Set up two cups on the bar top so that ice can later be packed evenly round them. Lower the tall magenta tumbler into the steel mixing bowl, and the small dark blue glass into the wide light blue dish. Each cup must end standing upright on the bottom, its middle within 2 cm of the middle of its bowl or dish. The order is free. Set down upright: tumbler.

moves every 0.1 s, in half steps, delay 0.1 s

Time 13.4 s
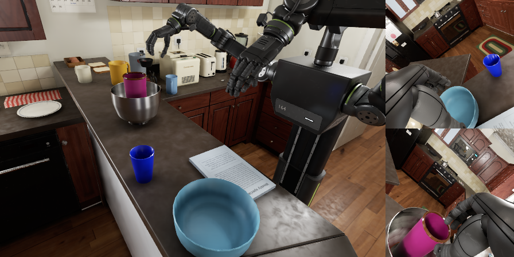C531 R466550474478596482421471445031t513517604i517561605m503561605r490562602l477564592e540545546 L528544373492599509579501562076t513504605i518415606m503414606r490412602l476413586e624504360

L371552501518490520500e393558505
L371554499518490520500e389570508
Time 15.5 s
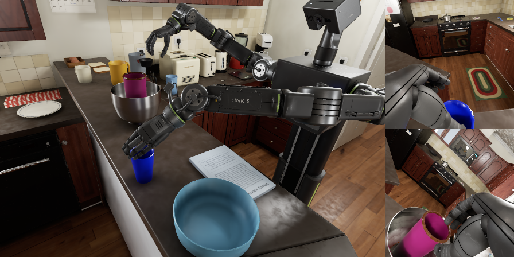C531 R466550474478596482421471445031t513517604i517561605m503561605r490562602l477564592e540546546 L466587374455582536564502577081t513509604i518413605m503412605r490412602l476413586e578552369

hold
L507498498
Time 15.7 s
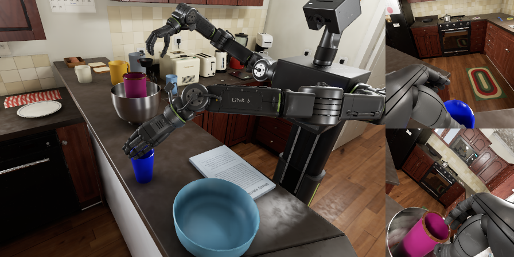C531 R466550474478596482421471445031t513517604i517561605m503561605r490562602l477564592e540546546 L467587374455582536564502577081t513509604i518413605m503412605r490412602l476413586e578552368

hold
hold
L504514500
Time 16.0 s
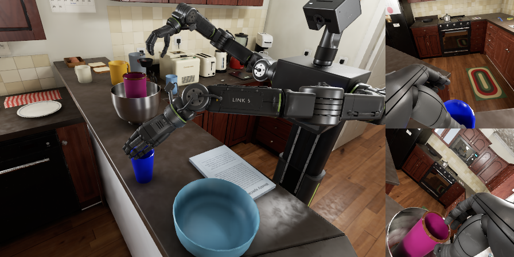C531 R466550474478596482421471445031t513517604i517561605m503561605r490562602l477564592e540546546 L467587374455582536564502577081t513509604i518413605m503412605r490412602l476413586e578551368

L503532499e495530502
L503550499e496546499
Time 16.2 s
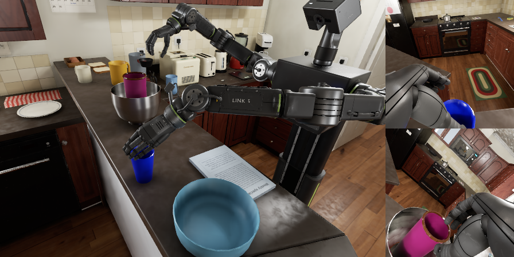C531 R466550474478596482421471445031t513517604i517561605m503561605r490562602l477564592e540546546 L467588374455582536564502577081t513509604i518413605m503412605r490412602l476413586e578552368

L503558499t500497501i500502501m500502500r500503500l500501500e494556498
L503554499t500495501i500504500m500504500r500505500l500502501e496550500
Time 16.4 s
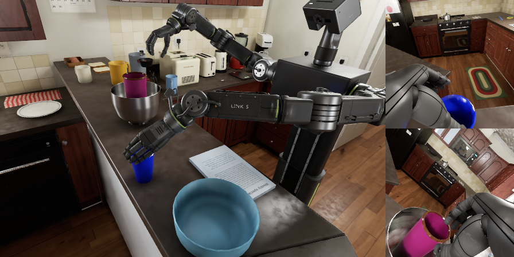C531 R466550475478596482421471445031t513517604i517561605m503561605r490562602l477564592e540546546 L467592374455582536564502577081t513509604i518413605m503412605r490412602l476413586e578555367

L504544500i500504500m500504500r500505500e497538501
L504528500i500504500m500505500r500505500e499526504
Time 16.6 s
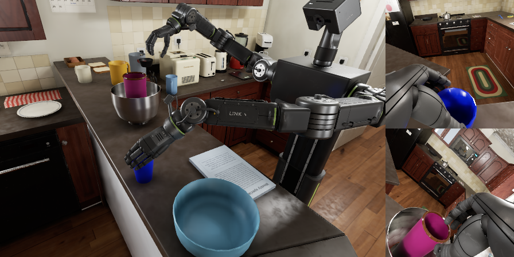C531 R466550474478596482421472445031t513517604i517561605m503561605r490562602l477564592e540545546 L466597374455582536564501577078t513506604i518417606m503415605r490416602l476415587e577559367

L506514500499500502500t499502500i500505500m500505500r500505500
Li500501500m500505500r500505500
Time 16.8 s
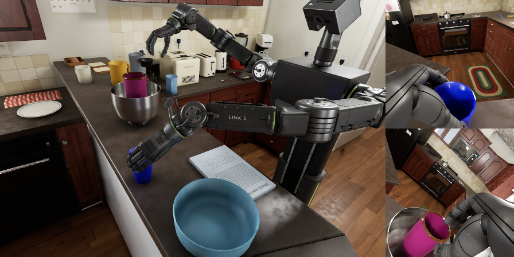C531 R466550475478596482421471445031t513517604i517561605m503561605r490562602l477564592e540546546 L467599374455582536564502577076t514506604i518418605m503418605r490419602l476415587e577561367

Lm500505500r500505500l500497498
Lm500505500r500505500
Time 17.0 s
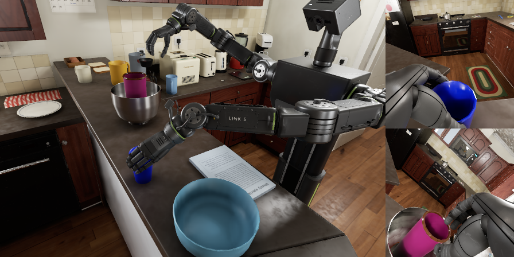C531 R466550474478596482421471445031t513517604i517561605m503561605r490562602l477564592e540546546 L467600374455582536564502577075t513508604i518419605m503421605r490422602l476415587e577562366

Lm500505500r500505500
Lt500498501i500501500m500500499r500502500
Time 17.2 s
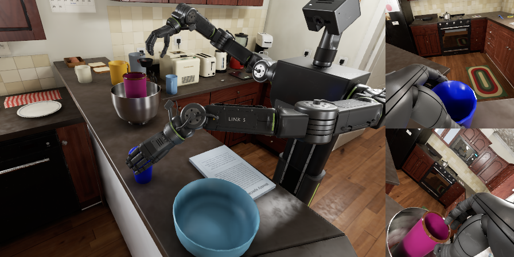C531 R466550474478596482421472445031t513517604i517561605m503561605r490562602l477564592e540546546 L466600373455582536564502577075t512508604i518419605m503423605r490425602l476413586e578562366

Lt500489503i500506501m500501500
L504498500t501479503i500510501m500504500l500501501
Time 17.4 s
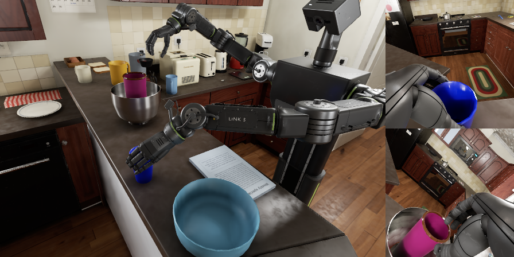C531 R466550474478596482421471445031t513517604i517561605m503561605r490562602l477564592e540546546 L467600374455582536564502577074t512508604i518419605m503423605r490427602l476412585e578562366

Lt501474503i500513501m500508500
Li499513501m500510499
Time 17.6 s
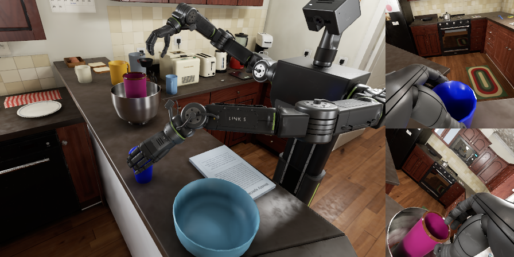C531 R466550475478596482421471445031t513517604i517561605m503561605r490562602l477564592e540546546 L467600374455582536564502577066t513500606i518422606m503423605r490426602l476412586e578562366

Lt499482501i499514501m500511499r500501500
hold
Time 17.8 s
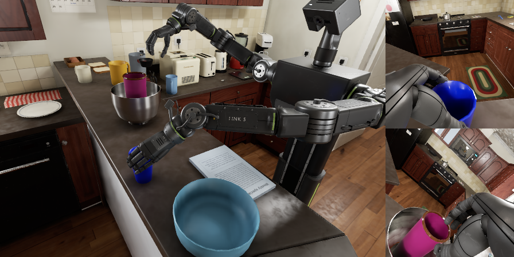C531 R466550475478596482421471445031t513517604i517561605m503561605r490562602l477564592e540546546 L467600374455582536564502577065t513499606i518422606m503423605r490426602l476413586e577562366

hold
L508478497
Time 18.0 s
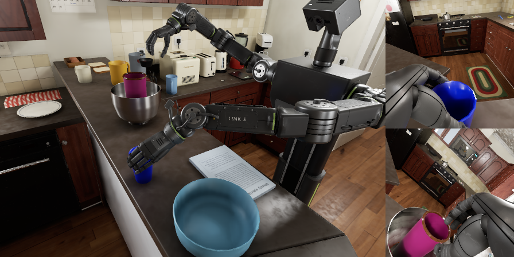C531 R466550475478596482421471445031t513517604i517561605m503561605r490562602l477564592e540545546 L466600374455582536564502577063t513499606i518422606m503424605r490427602l476413586e577562366

L514454493e504492489
L534428475e524474460
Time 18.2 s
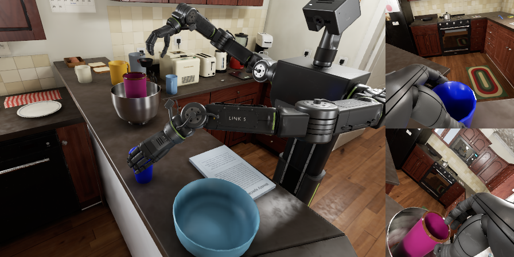C531 R466550474478596482421471445031t513517604i517561605m503561605r490562602l477564592e540546546 L467599373455582535564502577063t512499606i518423606m503424606r490427602l476413586e578561366

L558416456
L580412439
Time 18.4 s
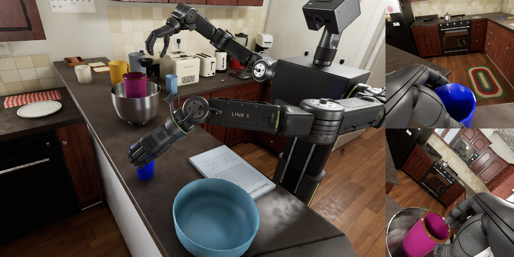C531 R466550475478596482421472445031t513517604i517561605m503561605r490562602l477564592e540545546 L468593372455582535564502577063t512499606i517423606m503424606r490427602l476413586e579560364

L592416431
L597424424
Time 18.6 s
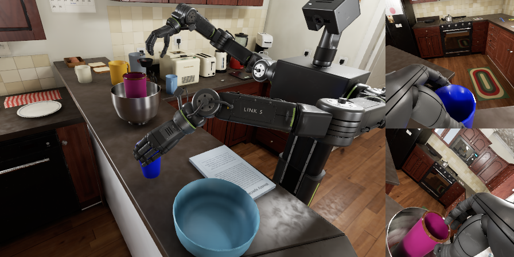C531 R466550474478596482421471445031t513517604i517561605m503561605r490562602l477564592e540546546 L475586367454582535564503577063t511499606i517424606m503424606r490427602l476413586e584556357

L600438421
L602454420e590482424
